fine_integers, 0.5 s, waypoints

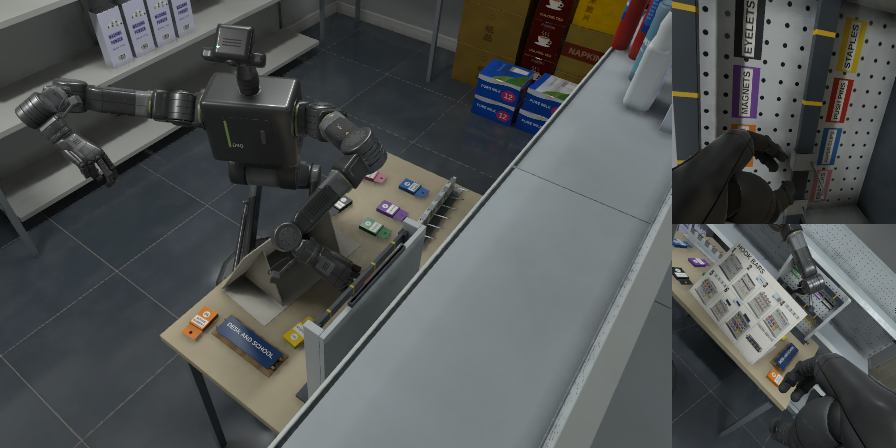R 409 -317 345, 2 8 -100, 27 96 8, 30, tips 15 37 124, 21 83 125, 0 83 126, -9 33 67, -19 34 61. L 560 393 203, -38 58 -72, -74 -66 -15, 27, tips 17 -50 120, 21 -94 126, 4 -89 126, -9 -33 67, -20 -34 60. Base. Camera 1397 462 1279, -69 -10 -71, -14 99 0
40891,-31685,34521,4352,30998,1263,3039,1531,3721,12433,2124,8265,12538,-5,8256,12603,-868,3258,6724,-1925,3419,6059,55997,39305,20304,-23780,9866,8547,2653,1737,-5016,11994,2129,-9402,12558,401,-8937,12622,-917,-3253,6707,-1993,-3396,6009,0,0,0

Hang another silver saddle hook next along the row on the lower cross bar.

40918,-31687,34515,4356,30999,1260,3035,1510,3772,12437,2192,8257,12542,-11,8273,12606,-895,3230,6787,-1862,3428,6043,54395,37013,21187,-27293,8058,6497,2488,1729,-5155,11964,2112,-9390,12560,400,-8943,12571,-928,-3241,6690,-1939,-3402,6017,-15,4,-2
